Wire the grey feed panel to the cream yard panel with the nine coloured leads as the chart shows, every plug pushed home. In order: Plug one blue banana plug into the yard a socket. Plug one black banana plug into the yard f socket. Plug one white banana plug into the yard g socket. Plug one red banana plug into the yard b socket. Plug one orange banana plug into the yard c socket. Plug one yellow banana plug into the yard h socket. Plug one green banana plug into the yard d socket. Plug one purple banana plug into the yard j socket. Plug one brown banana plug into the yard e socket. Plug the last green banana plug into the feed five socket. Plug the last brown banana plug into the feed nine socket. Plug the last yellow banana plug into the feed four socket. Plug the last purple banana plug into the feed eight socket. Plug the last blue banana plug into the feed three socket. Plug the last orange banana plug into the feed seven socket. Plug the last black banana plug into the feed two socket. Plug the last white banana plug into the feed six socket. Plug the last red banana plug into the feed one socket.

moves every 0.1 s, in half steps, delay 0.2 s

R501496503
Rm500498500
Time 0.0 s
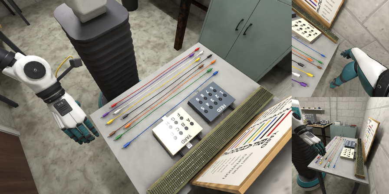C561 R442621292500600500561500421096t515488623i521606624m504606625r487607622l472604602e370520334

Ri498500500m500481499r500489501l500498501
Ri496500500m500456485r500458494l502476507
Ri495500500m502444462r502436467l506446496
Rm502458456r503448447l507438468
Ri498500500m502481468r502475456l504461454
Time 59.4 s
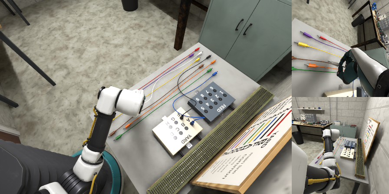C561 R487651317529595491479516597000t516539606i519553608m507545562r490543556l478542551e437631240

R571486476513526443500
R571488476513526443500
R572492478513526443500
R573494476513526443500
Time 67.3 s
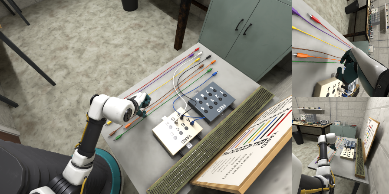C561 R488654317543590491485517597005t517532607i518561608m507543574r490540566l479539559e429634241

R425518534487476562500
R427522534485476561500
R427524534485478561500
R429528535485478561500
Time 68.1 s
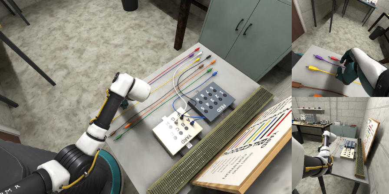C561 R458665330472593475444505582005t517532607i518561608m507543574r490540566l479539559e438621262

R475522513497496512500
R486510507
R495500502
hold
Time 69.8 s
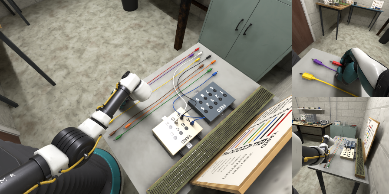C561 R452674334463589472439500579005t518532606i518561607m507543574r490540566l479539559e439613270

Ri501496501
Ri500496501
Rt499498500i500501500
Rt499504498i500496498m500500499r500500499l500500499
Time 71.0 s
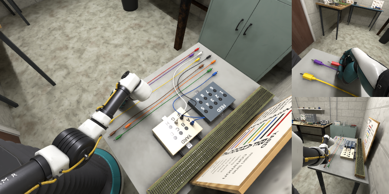C561 R452672333463589472439500579000t518538605i519553606m507543569r491540561l479540555e438615269

R498464499t501505498m500500497r499501497l500500498
Rm500500497l500501498
Rm500501498
hold
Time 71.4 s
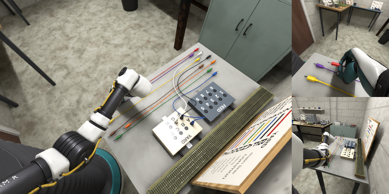C561 R452665333464589472439500580000t517538606i519553607m507544565r490541558l479540552e438616268

R496496498m500501499r500501499l500501499
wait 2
Rr500502499
hold
R503490497501502498500
R516472492502506490500
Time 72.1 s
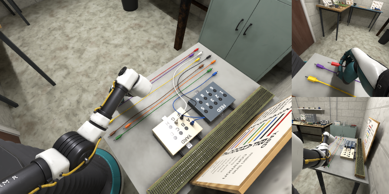C561 R452665333463589472439500579000t517537606i520553607m507545563r490543556l478542551e438616267

R541456480502512479500
R571450465502520468500
R595454455502526460500t501507497i501494497
R605460451502528453500t501508496i501493496
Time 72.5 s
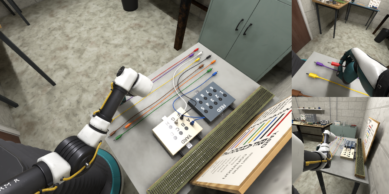C561 R461659330472593475446506584000t517538606i520553607m507545563r490543556l478542551e440620262

R605466453504528450500t501509495i501491495
R605472453505530448500t502511494i501490494
R599476455504532445500t502512494i502489494
R594480457504532445500t502513493i502489493
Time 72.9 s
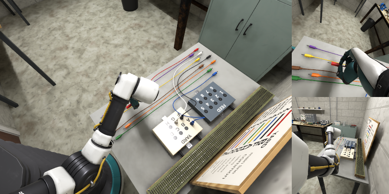C561 R483652321500598481468518593000t517538606i519553607m507545563r490543556l478542551e445623251

R586482460504532445500
R582486461504532443500
R576488463504532443500
R571490465504532445500
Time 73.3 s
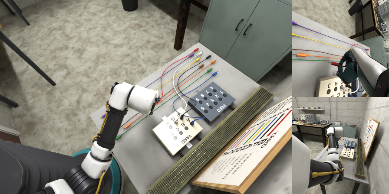C561 R502649313531593480497522598000t517538606i519553607m507545563r490543556l478542551e444626242

R570492469504532445500
R565494469503532442500
R563498470503532442500
R560500471503532442500
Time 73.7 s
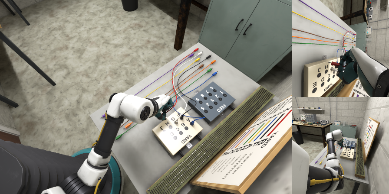C561 R518647306557577473525515596000t517538606i519553607m507545563r490543556l478542551e439630238

R557502474504532443500
R554502475504532443500
R549504477503530447500
R541508480502526453500
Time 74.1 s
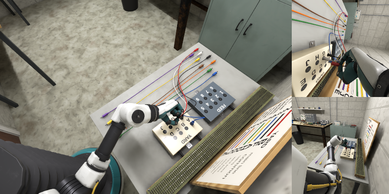C561 R530646300574553460549498587000t517538606i519553607m507545563r490543556l478542551e436632237

R532510485501522461500
R525510487502516470500t502511494i502490494
R517510490501510481500t501507497i501493497
R507510494t501506498i501495498
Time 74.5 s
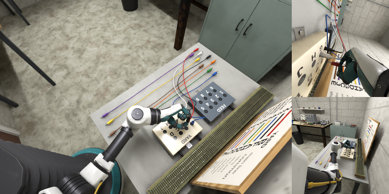C561 R538648296579533448559483579000t517538606i519553607m507545563r490543556l478542551e438631239

R499510497t501506497
R496508498i501494497
R496506498
hold
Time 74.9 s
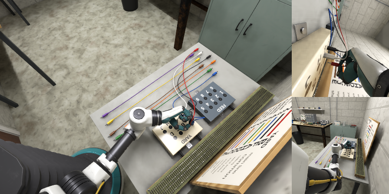C561 R539650296579530447560480578000t517538607i519553608m507545563r490543556l478542551e439630240

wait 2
R496498500
R494498500
R491500501
R491500501
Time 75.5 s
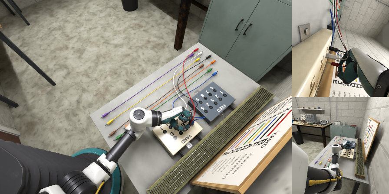C561 R539651296579531447560480578000t517538607i519553608m507545563r490543556l478542551e438630240

R494500500
R494502498
R496504498t502508496i502493496
R496506498t502509495i502492495
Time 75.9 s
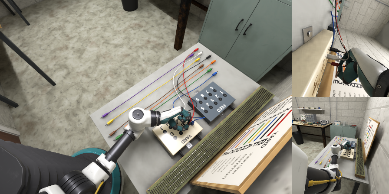C561 R538651296579531447560480578000t517538607i519553608m507545563r490543556l478542551e438630240

R498504499t502510494i502491494
R498506499t502512494i501490494
R500504500499498508500t502513493i501489493
R504502502498496514500i503488493
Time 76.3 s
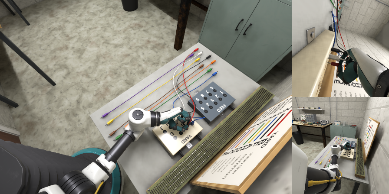C561 R538653296579531447560480577000t517538606i519553608m507545563r490543556l478542551e438630240

R503500499499496513500
hold
R498500499
hold
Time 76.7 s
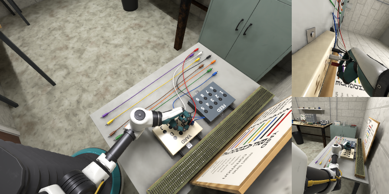C561 R539654296578536448560484579000t516538606i519553608m507545563r490543556l478542551e438630240

hold
hold
R496506498
R497512497
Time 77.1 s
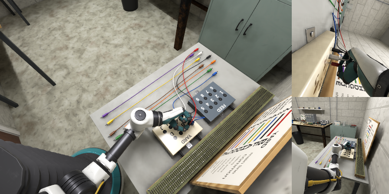C561 R539654296578536448560484579000t516538606i519553608m507545563r490543556l478542551e439630240

R495518496
R495520496
R495522496
R495524496
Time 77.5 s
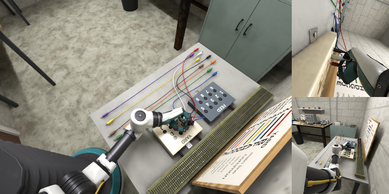C561 R539655296578536448560484579000t516539606i519553608m507545563r490543556l478542551e439630240

R495526496
R495524496
hold
R495520496
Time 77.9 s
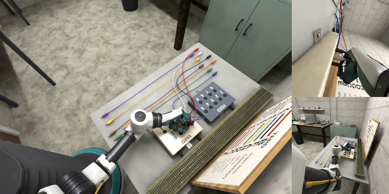C561 R539656296578536448560483578000t516539606i519553608m507545563r490543556l478542551e439630240

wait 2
R497510497
R498502499
R498496499
R498492499
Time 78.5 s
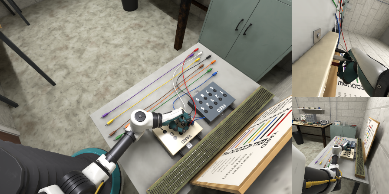C561 R539656296578537448560484578000t516539606i519553608m507545563r490543556l478542551e439630240

R498492499
hold
hold
hold
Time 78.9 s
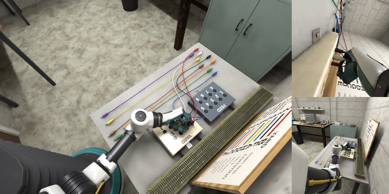C561 R539656296577536448560485579000t517539606i519553608m507545563r490543556l478542551e438630240

R496496500
R496498500t502508495i502493495m500500502r500499502l500499501
R496496500t501500498i500502498m500500504r500499504l501498505
R493492501t501495500i499508500m500497509r500496507l500499506
R485480505499498502500t500494500i497508500m500498508r500498508l501498507
R472468510500498504500t500494501i498508501m499500507
R439458516498492514500t500497500i499504500m500500502
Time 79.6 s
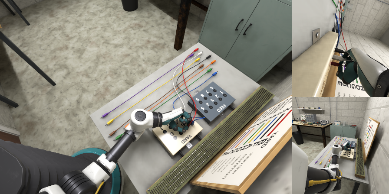C561 R538655296578536448560485579000t518536606i519558607m507543569r490540561l478540556e438631240

R407456519498484525500i500501500m500501502l500500501
R383468520497478538500i500499500r500500501
R376484517497474544500t500501500i500498500
R383500514496470550500
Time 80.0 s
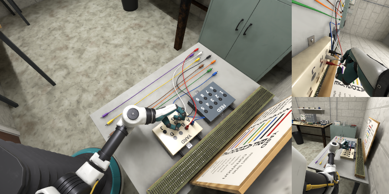C561 R526649299576545454555492583006t517532606i518563608m507543574r490540565l479539559e429635237

R398510511496468555500
R414512509496466557500
R423516507496466557500
R435516505496466557500
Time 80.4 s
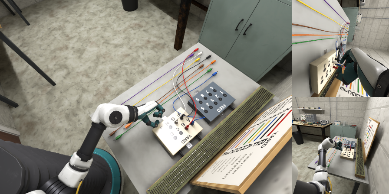C561 R504650303565568467537510593004t518533606i518561608m507543574r490540566l479539559e421637236

R443518506496468557500
R450516505496468557500
R455518505496468557500
R460518503496468557500
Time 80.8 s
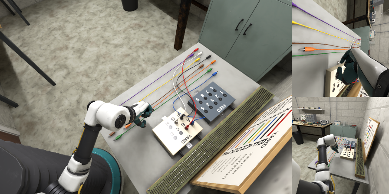C561 R490655304542588477508521597004t518533606i518561608m507543574r490540566l479539559e429636233

R464518502495468559500
R469518502495468559500
R471518503495468559500
R475520503496468557500
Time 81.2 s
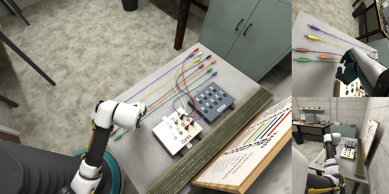C561 R481659305512597481477522595004t518533606i518561608m507543574r490540566l479539559e442630231

R478520501496470557500
R482522501498472551500
R484522502497476544500
R485524500497482533500
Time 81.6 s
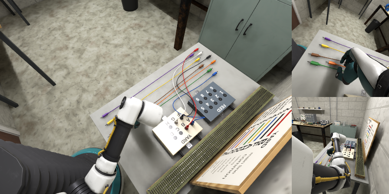C561 R475664306480595476450511586004t518533606i518561608m507543574r490540566l479539559e450624238

R487524499497488523500
R492516499500494511500
hold
hold
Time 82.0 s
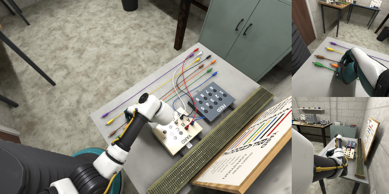C561 R472669306463588471439500580004t518533606i518561608m507543574r490540566l479539559e451620246

hold
R498508499
R496518498500498500500
R496522498
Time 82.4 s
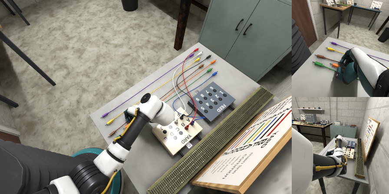C561 R472670306463588472439500579004t518533606i518561608m507543574r490540566l479539559e451620246

R498520499
R498516499
R496512498
Rt499499501
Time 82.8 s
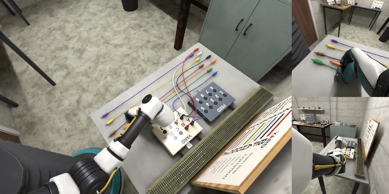C561 R472674306463588471438500579004t518533606i518561608m507543574r490540566l479539559e451620248

Rt498499502
hold
R496508498i500500501
hold
Rt497499503
Rt498504501i500495500
hold
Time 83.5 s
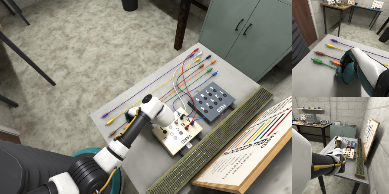C561 R472674306463589472438500579004t519533606i518561608m507544574r490540566l479539559e451619249

Rt498499500
Ri500495500
Rt498498501
Ri500496500
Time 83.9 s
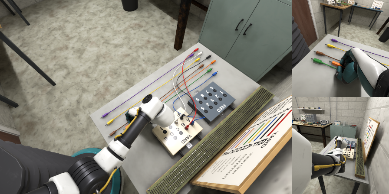C561 R472674306463589472439500579001t519533605i519556607m507544574r490540566l479539559e451619249

Rt498500501i500499500
Rt499505499i501496498m500500498r500500499l500500499
Rt499510496i502492495m500500497r500500497l500500497
Rt499513495i502489493m500500497l501500497
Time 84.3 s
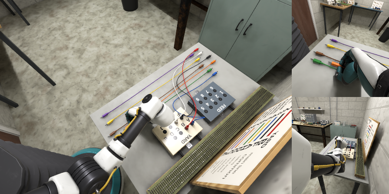C561 R472674306463589472439500579001t520533605i519555608m507544574r490540566l479539559e451619249

R492504499t499512495i502489494m500500497r500500497
R492496499m500500497r500500497l501501498
R492486499t499512495m500500497l501500498
R494474500t500513494m500500497r500500497l500500498
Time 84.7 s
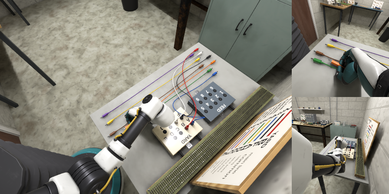C561 R472674306463589472438500579000t519535605i520551606m507544570r490540562l479539556e451619248

R496460500i502491495m500500497r500500497l500500498
R498450499t500509496i501493497m500500497l500500498
R497456497t501506498i501496499m500500497r500501497l500501498
R497474497m500500497l500501498
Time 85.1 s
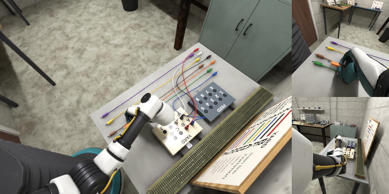C561 R472668306463588472439500579000t518536606i520551607m507544566r490540559l479540553e451620246

Rt501506497i499495497m500501498
Ri500494497m500501498r499501499l500501499
hold
hold
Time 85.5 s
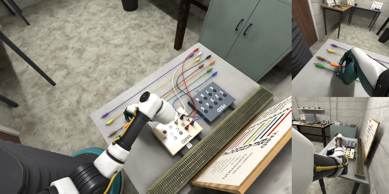C561 R472665306463588471439500579000t517536606i519552608m507545563r490541557l479541551e452620245

R503484499500506489500t501507497r500502499
R510472498501514477500
R525460493504524460500
R536456487506530450500
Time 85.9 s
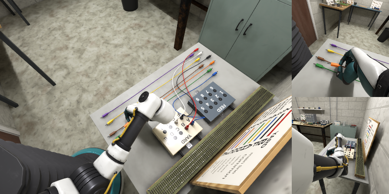C561 R473663306468591473442504581000t517536607i519551608m507545562r490543556l478541551e452621242

R547456485505534446500
R554462486504534443500t501508496i501493496
R557470487504536443500t502510495i502492495
R560474486504536443500t502511494i502491494
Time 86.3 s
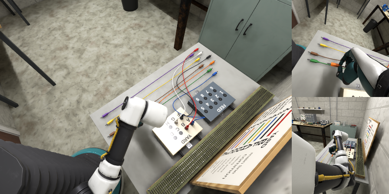C561 R483656304496598480465517592000t517536607i519551608m507545562r490543556l478541551e451625230

R560478486504534443500t502512494i502490494
R560480486504534443500t502513493i502489493
R558482485504534443500i502488492
R561484484505534441500i502488492
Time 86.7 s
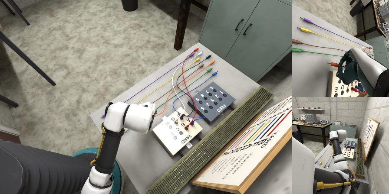C561 R497651301528594481495521598000t517537606i520551608m507545562r490543556l478541551e446629226

R561486484503534441500
R563490485503536441500
R563492483503536441500
R563494483503536442500
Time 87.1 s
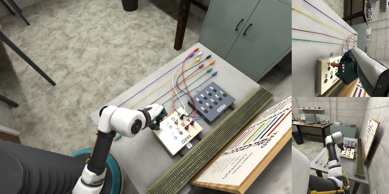C561 R510648298556578474526513596000t517537606i520551607m507545562r490543556l478541551e437633227

R562498483503536442500
R561500484503534442500
R553506488503530447500
R546508489503526456500
